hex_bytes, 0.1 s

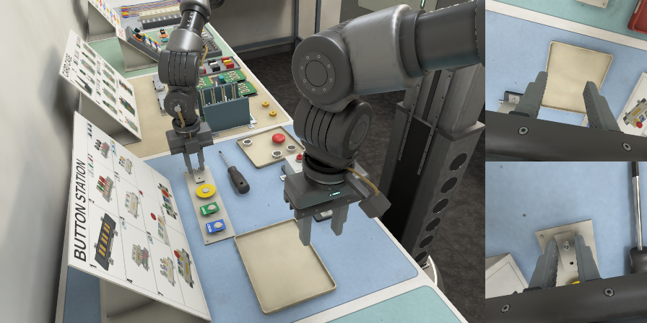R -174 591 728, 0 100 0, 95 0 31, 22. L 92 445 365, 0 100 0, -95 0 -31, 46. Base. Camera 617, -5 62 78, 100 8 0

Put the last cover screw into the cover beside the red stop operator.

8028017FC7FA80D7FFCD0800800800800800800944800800800
